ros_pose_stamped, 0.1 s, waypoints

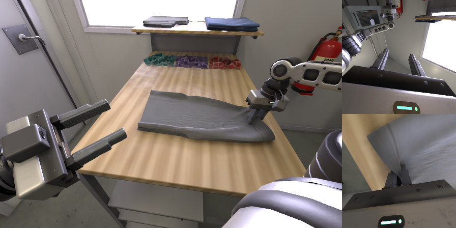R 264 -535 818, 5 6 -100, 61 79 8, 14. L 313 -62 1029, 2 -99 10, 96 5 29, 56. Base. Head -34 40. Camera 110 -47 1192, 63 -43 -64, -56 -83 0
right_pose: {position: {x: 0.2642, y: -0.5354, z: 0.8178}, orientation: {x: 0.321, y: 0.946, z: 0.036, w: 0.015}}
right_gripper: {position: 0.0141}
left_pose: {position: {x: 0.3133, y: -0.0623, z: 1.0293}, orientation: {x: 0.534, y: 0.404, z: -0.436, w: 0.601}}
left_gripper: {position: 0.0559}
base: {forward: 0.0000, left: 0.0000, turn_left: 0.000}
head: {pan: -0.600, tilt: 0.699}

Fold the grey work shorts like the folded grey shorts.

right_pose: {position: {x: 0.2629, y: -0.5356, z: 0.8168}, orientation: {x: 0.326, y: 0.945, z: 0.032, w: 0.013}}
right_gripper: {position: 0.0077}
left_pose: {position: {x: 0.3146, y: -0.0632, z: 1.0295}, orientation: {x: 0.534, y: 0.405, z: -0.435, w: 0.602}}
